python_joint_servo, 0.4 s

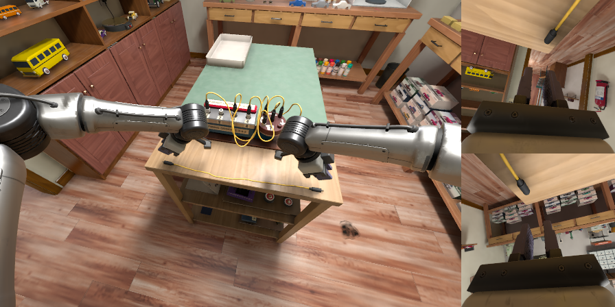R joints 111 19 -125 94 93 -103 -17, 540 -202 99, -2 -69 -73, 99 -10 7, 20. L joints 110 34 -122 99 83 -104 -24, 538 294 97, -1 67 -74, -99 -9 -7, 21. Torso joints 270. Camera 233 15 531, 59 12 -80, 20 -98 0
right.servo_j([1.945, 0.334, -2.181, 1.633, 1.629, -1.792, -0.301])
right.gripper.move(0.020)
left.servo_j([1.915, 0.585, -2.132, 1.728, 1.446, -1.821, -0.416])
left.gripper.move(0.021)
torso.move(0.270)

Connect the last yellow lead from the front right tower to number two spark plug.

right.servo_j([1.887, 0.286, -2.261, 1.658, 1.560, -1.822, -0.334])
left.servo_j([1.870, 0.547, -2.233, 1.740, 1.361, -1.849, -0.452])
